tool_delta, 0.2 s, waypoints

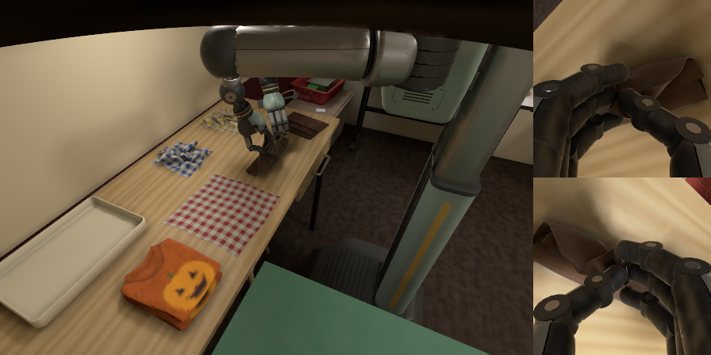R 53 580 965, 23 91 -36, 12 -39 -91, 0, tips 0 -6 143, 23 4 145, 0 12 147, -23 3 144. L -2 580 853, 42 90 4, -81 40 -43, 0, tips 0 5 142, 23 -4 144, 0 -12 147, -23 -4 145. Base. Camera 1446, 0 64 77, 100 -1 0

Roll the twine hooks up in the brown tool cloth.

R500500500500500500500t500506497i500501500m500492497r500500500 L500500500500500500501t500496499i500499500m500507498r500500499 B500500500
